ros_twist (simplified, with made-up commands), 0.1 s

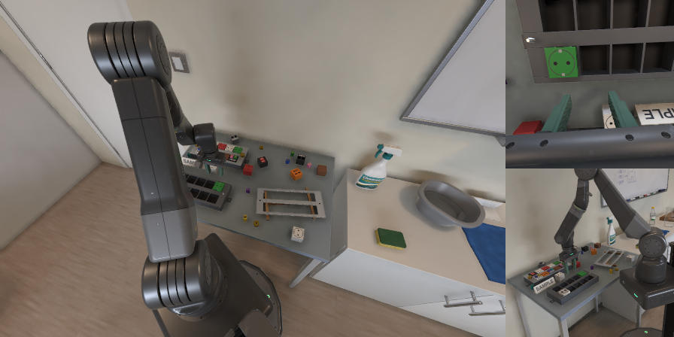R 400 -300 67, -1 0 -100, 85 52 0, 52. Base. Head -43 50. Camera -113 -55 737, 47 -44 -76, -69 -73 0

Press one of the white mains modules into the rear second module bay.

twist: {linear: {x: 0.159, y: -0.076, z: -0.004}, angular: {x: -0.02, y: -0.01, z: 0.11}}
gripper: {position: 0.052}
cmd_vel: {linear: {x: 0.000, y: 0.000}, angular: {z: 0.00}}
head: {pan: 0.00, tilt: 0.00}
